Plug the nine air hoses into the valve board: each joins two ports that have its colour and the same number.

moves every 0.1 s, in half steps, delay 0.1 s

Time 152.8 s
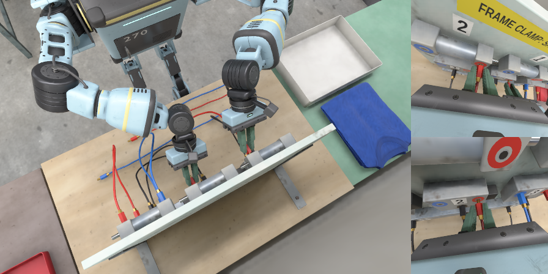C572 R493696282515572432415474454015e412636331 L530670300516573433412480457015e555639406

R508500488 L518498464
R512500482 L519498463491500496500
R515500474497498498500
R518500469 L518498464
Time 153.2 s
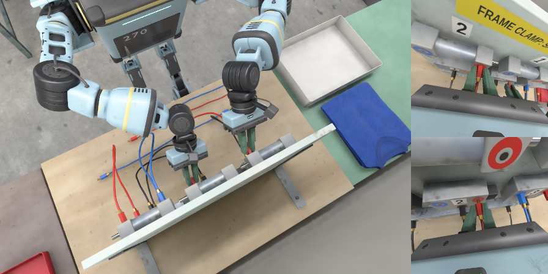C572 R494696281514572432415474454015e414637331 L530670299517573433412480457015e554640405

R519502467495498497500 L511498479493500500500e503490507
R518502464493496496500 L503498492494500501500e507488512
R519502463 L500498496e509496508
R519502460492498495500
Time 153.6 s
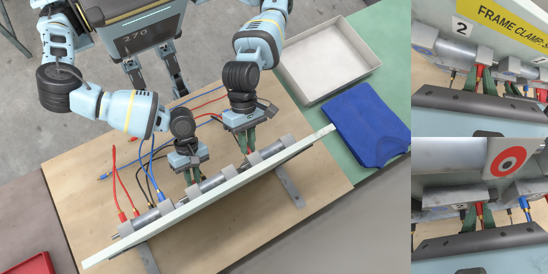C572 R494696279514572432415473454015e414637331 L530670299517572432412480457015e555638406

hold
R518500464 L499498494500502500500
R509500482496498495500 L498498499
R500500500498498496500 L496498502
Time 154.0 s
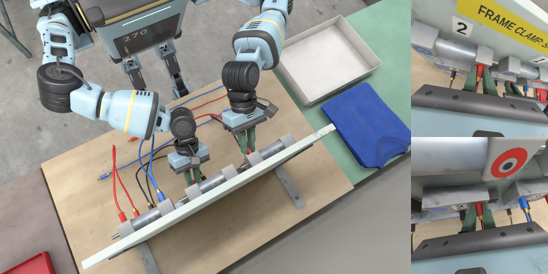C572 R495696279514572432415473454015e414637331 L530670299517572432412480457015e555638407

R500500504e492488502
R500500504
hold
R500498504500500500500
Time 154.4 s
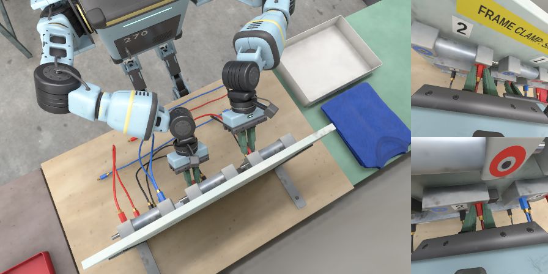C572 R495696279515571431415474454015e413635331 L530670299516572432412480457015e555638407

hold
hold
R500498504500500500510
R498498506500500500508
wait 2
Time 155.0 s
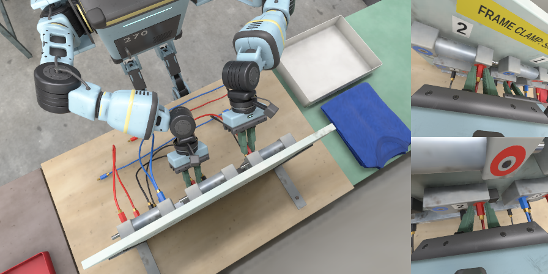C572 R494696280515571431415474454023e413635331 L530670299516572432412480457015e555638407

hold
R500502500502500501500
hold
hold
R498500503
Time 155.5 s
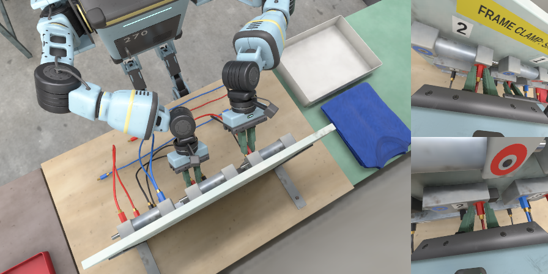C572 R495696279515572432415474454023e413635331 L530670299516571432412480457015e555638407

R498500503502500501500
hold
hold
hold
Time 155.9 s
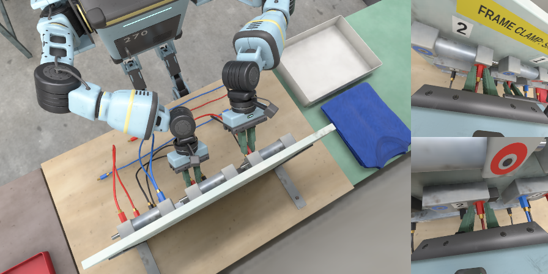C572 R494697280515572433415474454023e413635331 L530670299516571432412480457015e555638407

R500498500498500499477
hold
hold
hold
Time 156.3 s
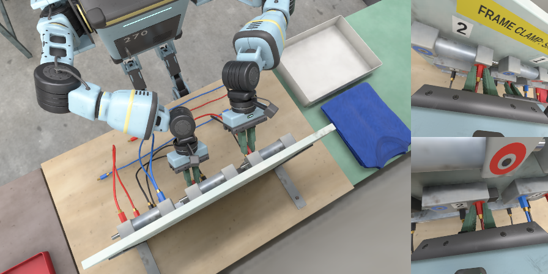C572 R494696280515572432415474454015e413635331 L530670299517571432412480457015e555638407

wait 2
R504500493
R507500485498498499500
R510502480497498498500
R512502474
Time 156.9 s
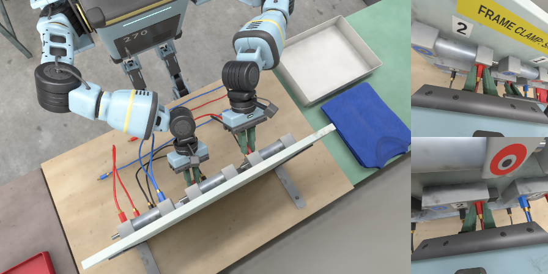C572 R494696279514572433415474454015e414636331 L530670299517571432412480457015e555638407

R515502469495498497500
R517502463493498496500
R520502458
R521502456493498493500
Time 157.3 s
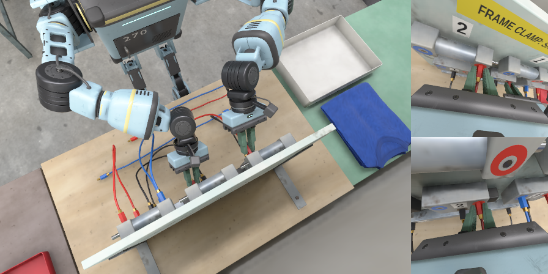C572 R494696279513573433416473454015e415637331 L530670299517571432412480457015e555639407

R521502456
R518502461
R508502484493498496500
R498500503497498498500
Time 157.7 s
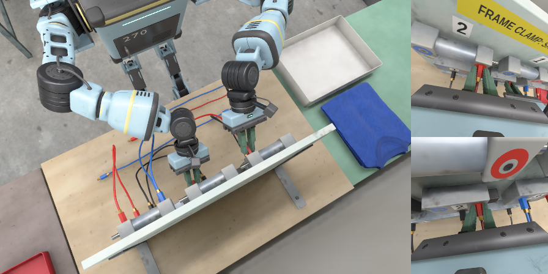C572 R495696279514573433415474454015e415636331 L530670299517571432412480457015e555638407

R497500508
hold
hold
R498500506500500500510 L499498502500500500510
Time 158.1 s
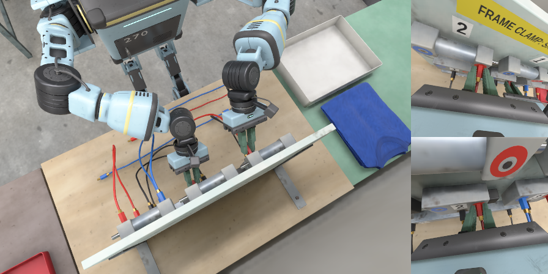C572 R494697279515572432415474453015e413636331 L530670300516572432412480457015e555638407

R497500508502500501506 L499498502500500500506
hold
hold
L502500501
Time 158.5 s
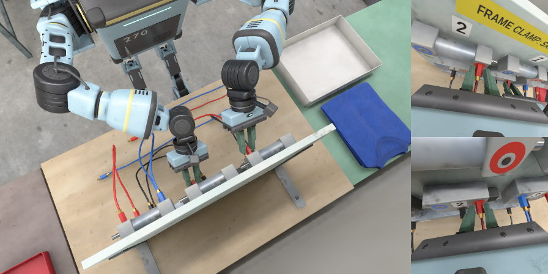C572 R494696280515572432416474453021e413636331 L530670300516572432412480457021e555638407

R497498508 L497498508
R492492519 L491492521
R484484535 L484486535
R477480550 L481482545
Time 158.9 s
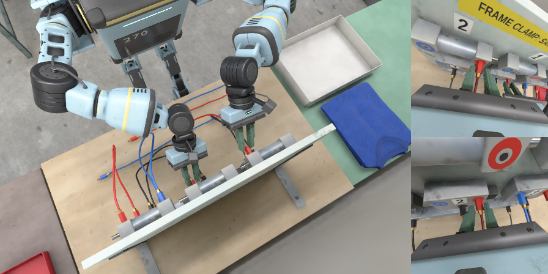C572 R492695284515572432416474453021e411633331 L528668304516572432412480457021e557637410

R473478561 L481482545
R470478564 L484486540
R469478566500502500500 L491494528
R468480565500506500500e480468513 L501502520502496501500
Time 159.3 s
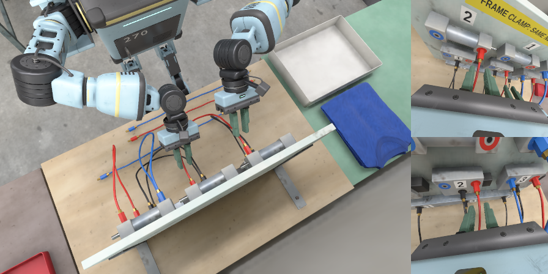C572 R486690298515572432415474454021e404627333 L525665312516571432412479457021e560634414

R465484561499512497500e487468516 L513510525503488499500
R465486554499518497500 L523518534503480499500
R466490549499526497500 L533526548503474499500
R467494548499532494500 L540532559506468499500
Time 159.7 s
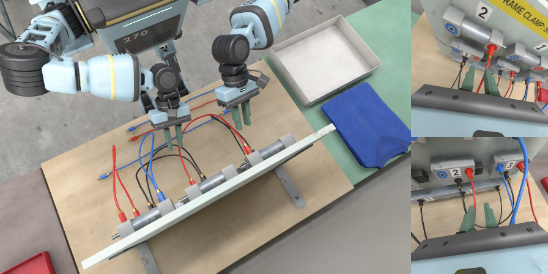C572 R478687310508571430409476465021e403621336 L529669320525572436418480446021e563634418

R467494548499536494500 L545534567506464499500
R468494546499536494500 L543534566506464499500
R466498545499536494500 L543536566507464500500e514498523
R467502540497536493500 L540538567507464500500
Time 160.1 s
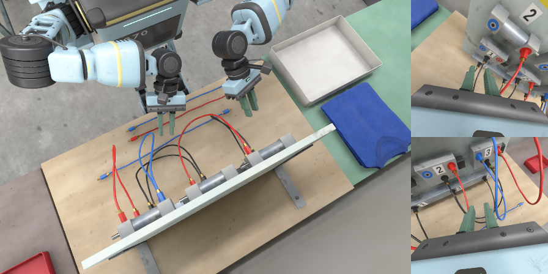C572 R471686320492570429402480491021e407618338 L539677334542575448436483425021e566634423

R466514538496536495500 L534544569506464499500
R466526535498536496500e524500506 L525548571506464499500
R464540529499536494500e523508501 L520554572507464497500
R465548525499536494500 L515554572507464497500
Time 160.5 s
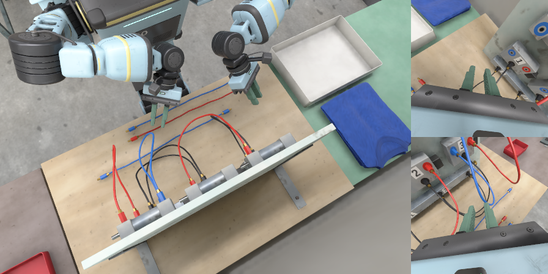C572 R463691328476570432403485518021e412619340 L545687350554576464459487410021e569636427

R463552524499534494500 L512558574506464499500
R463554524497534493500 L513560575506464499500
R464554522497536493500 L512558574506464499500e502502501
R465556520499536494500 L511560571507464500500e498496499
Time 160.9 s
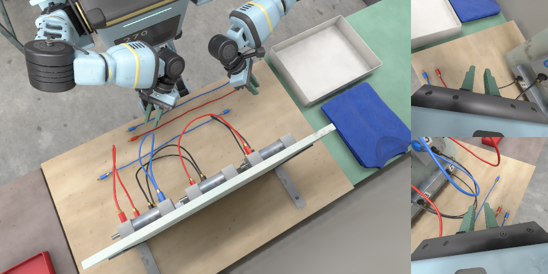C572 R455702333462570439411490543021e416624337 L548700366562576483484491402021e570639427

R463560517500536493500 L507564566506464499500e493502488
R462568511499536494500 L503572562506464499500e495512482
R462568507497536493500 L499574557506464499500e496524476
R463574505497534493500 L499580557506464499500
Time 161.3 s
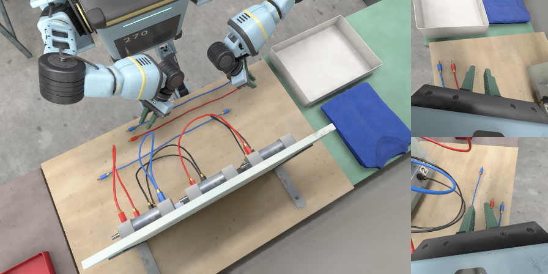C572 R447717336450571451426494567021e418634333 L549715380565576504511495401021e570642424

R463574502497534493500 L500580552506464499500
R463574502497534493500 L500578552506464499500
R466568502499532494500e489540484 L499574549506468499500
R470560502499528494500 L498564544504472498500
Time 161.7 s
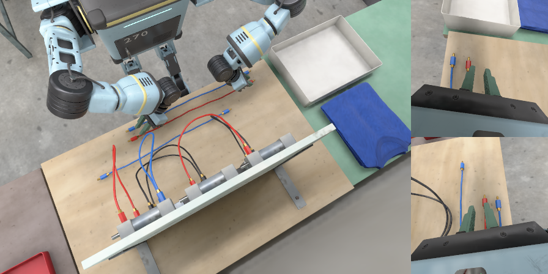C572 R438733336442573463445498583021e416644329 L549732392562575523537499407021e570653420

R477544502499520494500 L498546532503480499500
R483530504499514497500 L499532521502486501500
R494510501 L499512509
L501504503
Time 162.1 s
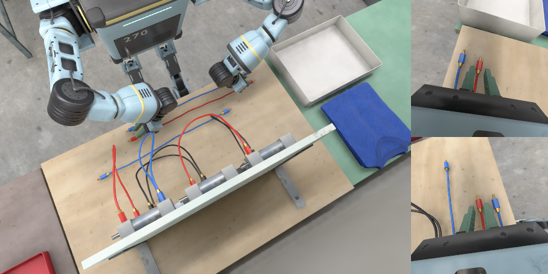C572 R435739337440574469455500589021e415649328 L549739397559575531547500412021e571658420

hold
R500500500
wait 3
R495504497 L505504503
R491510492501498498500 L511510505500502500500
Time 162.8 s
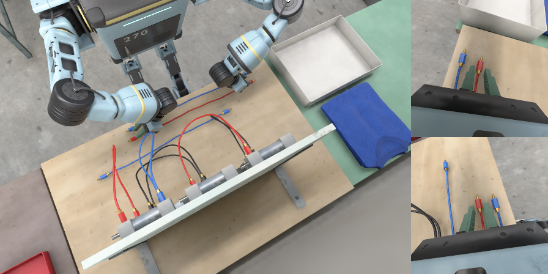C572 R435739337440574469454500589021e415649327 L549739397559575531547500412021e571658420

R486518489501496498500 L519516508
R484522487500496500500 L522522510501502498500
R487526491e487526491 L519526508
R492526495e483538489 L511526505500502500500
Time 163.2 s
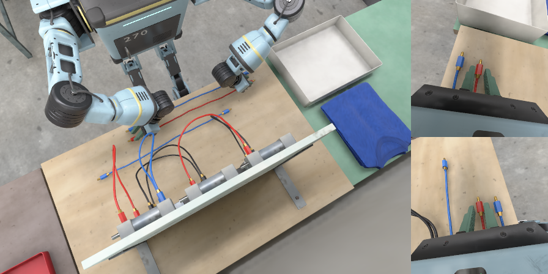C572 R432744334441574468452500588021e412652326 L553744398560574531546500411021e572660422

R493522496e488530492 L505520503
R497512498e497514498 L502512501
R500506500 L502506501
L500504500
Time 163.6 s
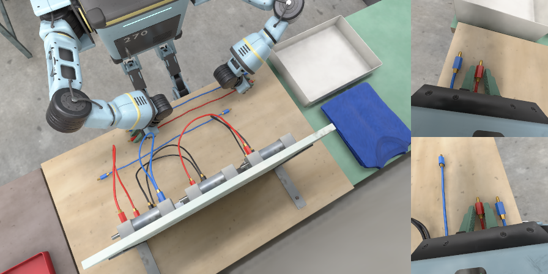C572 R431747334441574468452500588021e410656325 L554747399560574530545500411021e573662422

hold
hold
R500506500501500498479 L500504500502500501479
hold
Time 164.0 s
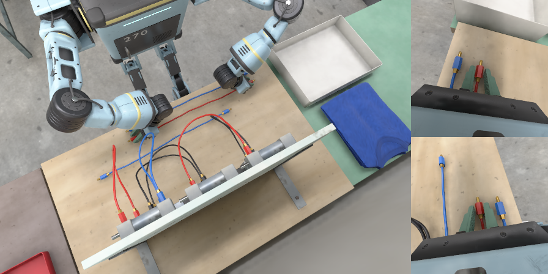C572 R431747334441574468452500588020e410656325 L554747399560574530545500411016e572662422

hold
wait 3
R502494497 L497494501
R506482499 L496480500
R506458502500498500500 L495458497
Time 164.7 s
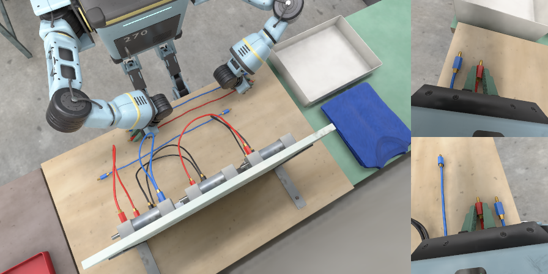C572 R431746334442575468452500588015e410655325 L554746399560574531545501411015e573661423

R507440504 L491442496
R508428505 L489430495497500501500
R512420503500498500500 L491424492497502501500
R517416499499492497500 L491430485496508502500e498454511
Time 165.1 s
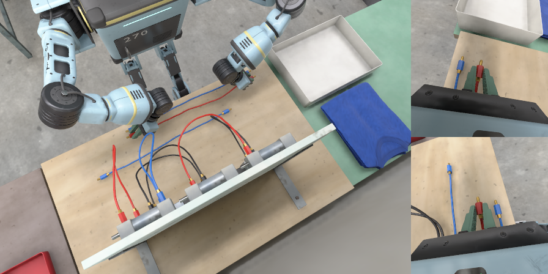C572 R433733335442575468451500587015e407645326 L552733398560575529545499411015e573653425

R524416496498484496500e489440514 L489440476492514505500e499456513
R532418492499476494500 L488450466485520505500
R542416487498470492500 L489458455481524504500
R543418485497466491500 L488468452480528506500
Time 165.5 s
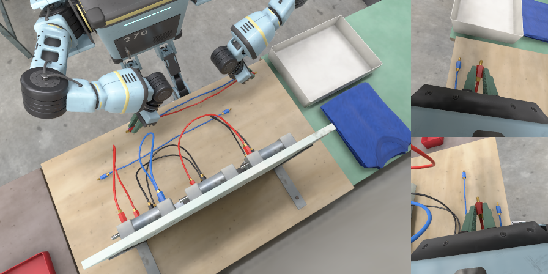C572 R439714333450577459439503579015e404633329 L550720392560578516534493406015e573645428

R546414484495464490500e479446522 L488466449478530508500
R545420486497466491500e477452521 L487468451478530508500
R544424483498466489500e472462518 L487470451478532508500
R543430478498466489500e470470514 L486470448477532506500
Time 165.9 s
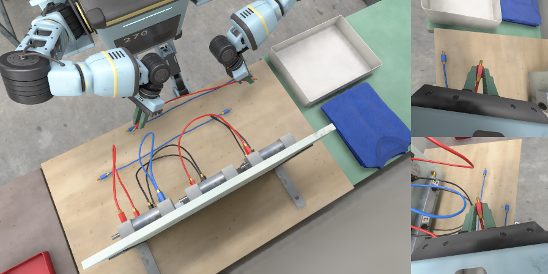C572 R449696330469578446421511561015e399623334 L547713381557582489513479403015e574642433

R542444475497466491500e470478509 L484478451478530505500
R542456472495466490500 L483482449478530508500
R539462473495466490500 L483484449478530508500
R537464472498466489500 L484484451478530508500e508506522
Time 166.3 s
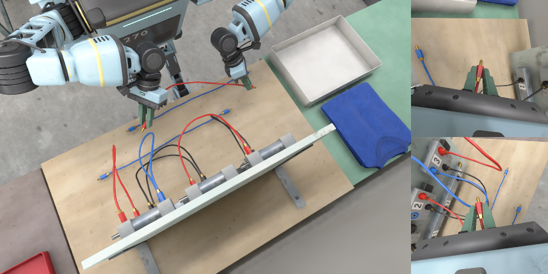C572 R458684324490578439409519538015e392620335 L544708369547580464492463407015e576642438

R537466469498466489500 L484486451477530506500e509508523
R537468469498468489500 L484486451477530506500e509512523
R537472469497468491500 L482486450478530508500
R538478467497468491500 L482486450478530508500
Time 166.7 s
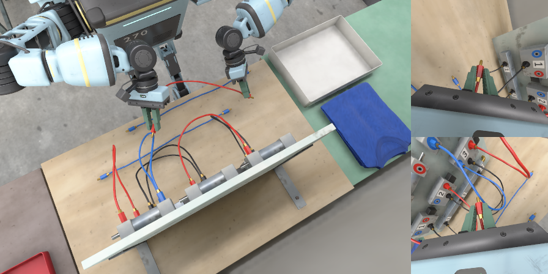C572 R466677318512577438405526514015e386622334 L540705359533574442474448419015e578644442

R537478465498468489500 L482484450477532506500
R532486461498470489500 L481486452477532506500
R531492460497470491500 L481486452478530508500
R532494459497468491500e478524490 L481486452478530508500
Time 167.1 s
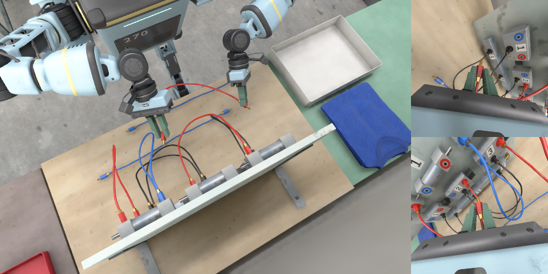C572 R474673310532574441406534491015e380627332 L535701348513564425460434437015e580649446

R532496459498468489500e477522492 L482486450477530506500
R532494459498470489500 L480486449477530506500
R529494459497470491500 L479486451480530506500
R527496462497474493500 L479488448482526505500
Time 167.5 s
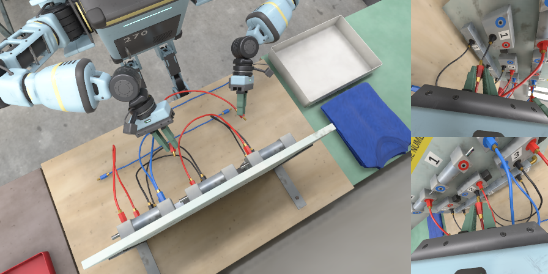C572 R480672302548571448412539471015e377630330 L532698339495553415452424456015e581653446

R522498466497480493500 L480490442485520505500e493508467
R519500474499488494500 L482494436491512503500e485498450
R514502478499494497500 L480496432494506501500
R510504485 L483496434497502501500
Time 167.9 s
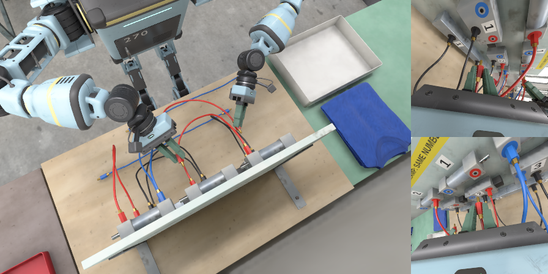C572 R486672294559567455420542457015e377636328 L526696324479543412449419472015e578654436

R506506487500498500500 L486498441
R505504492 L489498457
R503502495 L492500471
R501500498
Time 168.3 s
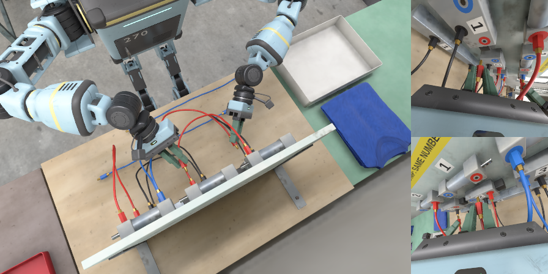C572 R487673291560567456421542456015e378637327 L523696313478542412449418473015e574654427

L499500497
hold
hold
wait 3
R502498494 L507498497
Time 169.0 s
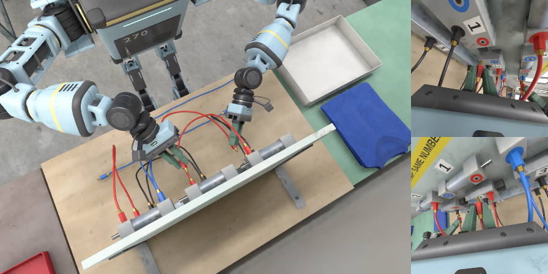C572 R487673291560567456421542456015e378637327 L523696312479542412449418473015e574654426

R503496485 L513498492500502500500
R503492473 L521498485
R505490467 L527496480498502499500
R506492468 L525498480498502499500
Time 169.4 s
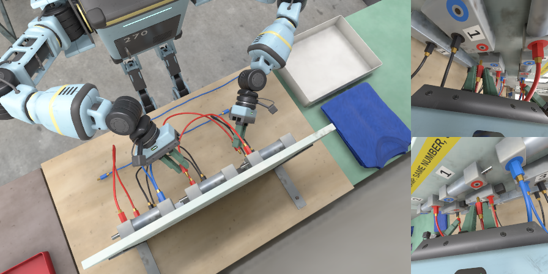C572 R488671286560567456421542456015e380637327 L527696309477542412449418474015e573652426

R505496474 L519498481
R506496480 L514498485
R505498484 L509498487
R506500487 L508500488
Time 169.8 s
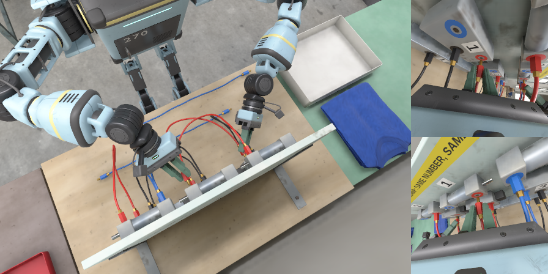C572 R489670282560567456421542456015e383638326 L530696305477542412448418475015e572650424

R506500487 L506500487
R507500490 L505498489
R505500492 L503498492
hold
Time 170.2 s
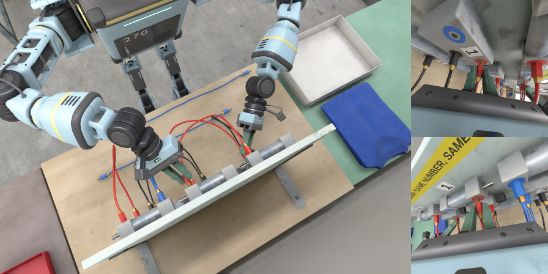C572 R490670280559568456420542456015e384638326 L531696304477543413448418474015e570649422

L504498493497500501500
hold
hold
L507498485
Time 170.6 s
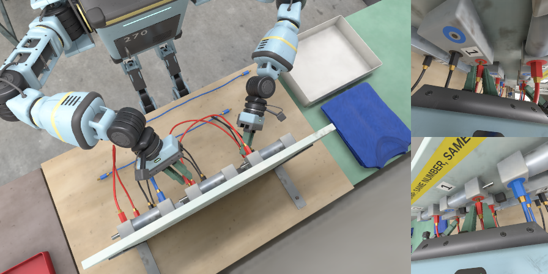C572 R490670280559568456420542457015e384638326 L531696304476542412449418475015e571649422

L510498478
L512498474
L512500474497498498500
R504500493499498497500 L515500469495496497500
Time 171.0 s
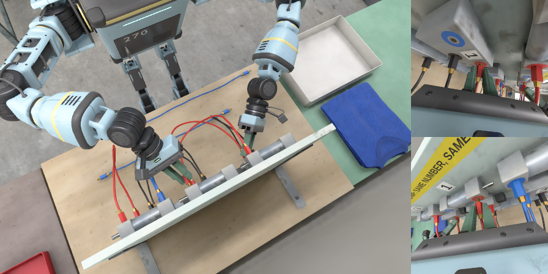C572 R490670280559567456420542457015e384638326 L532696303476542413448418475015e569648420

R505500492 L517500466
R509500487 L516500465497494498500
R511500479 L518500461
R516500472497500498500e512498500
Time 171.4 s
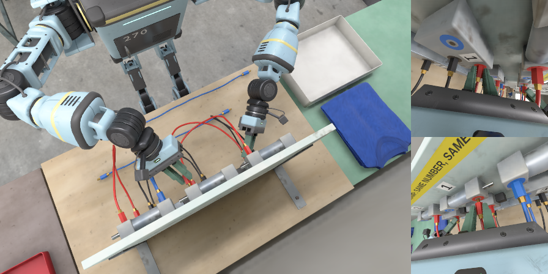C572 R490670280560568457421542456015e385639326 L532696302477542412448418474015e568648419

R519502467e514498500 L517500463
R520502465496502495500e514498500 L509498479496496500500
R521502464494502494500 L502498494497498501500
R522502459 L500498496
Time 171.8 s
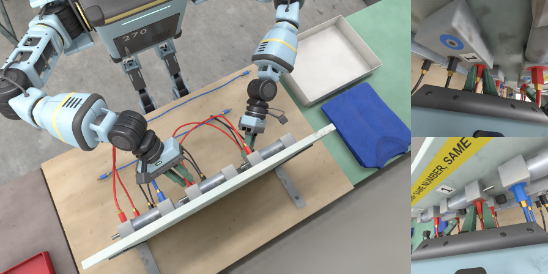C572 R491671278560568457421542457015e387638326 L532696302478542412448419474015e569648420

R519502460 L499498494
R520502458492504495500 L499498494499502502500
R519500463
R507506490502500501500 L505508492502500501500 B500500500
